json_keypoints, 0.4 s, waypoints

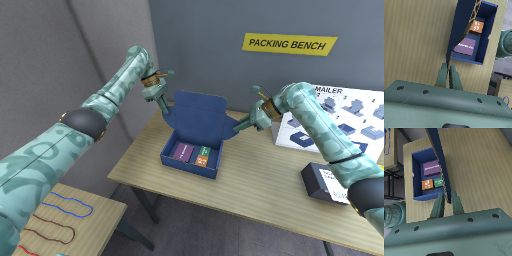R 573 -97 1032, 9 65 -76, 99 -15 -1, 18. L 615 206 1049, -6 -35 -93, -99 14 1, 8. Base. Head 9 43. Camera 139 14 1406, 72 12 -68, 16 -99 0
{"right": {"points": [562.8, -174.3, 1122.8, 554.3, -93.9, 1032.1, 592.0, -99.5, 1031.6]}, "left": {"points": [622.4, 248.1, 1160.7, 601.6, 207.9, 1048.7, 629.3, 203.8, 1048.5]}, "base": [0.0, 0.0, 0.000], "head": [0.164, 0.748]}

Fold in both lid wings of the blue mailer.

{"right": {"points": [561.9, -174.2, 1122.6, 562.9, -95.2, 1031.7, 583.1, -98.3, 1031.5]}, "left": {"points": [621.8, 248.0, 1161.0, 605.1, 207.1, 1049.0, 624.9, 204.3, 1048.8]}}
